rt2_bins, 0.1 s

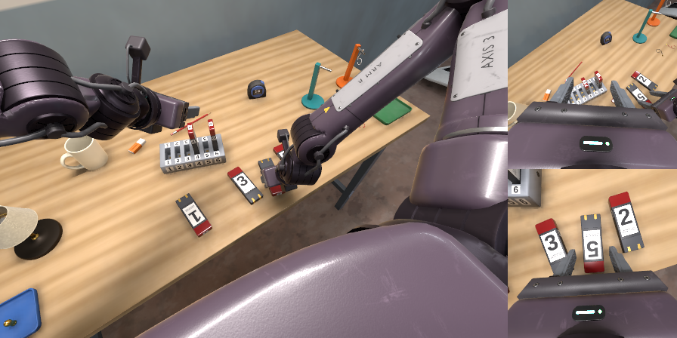R 412 -277 49, 49 -10 -87, -19 -98 0, 63. L 547 -93 286, 58 -51 -63, -73 -67 -12, 70. Camera 119 -37 629, 49 -28 -83, -50 -87 0

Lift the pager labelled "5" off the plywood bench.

0 128 128 128 128 128 128 109 128 128 128 128 128 128 93
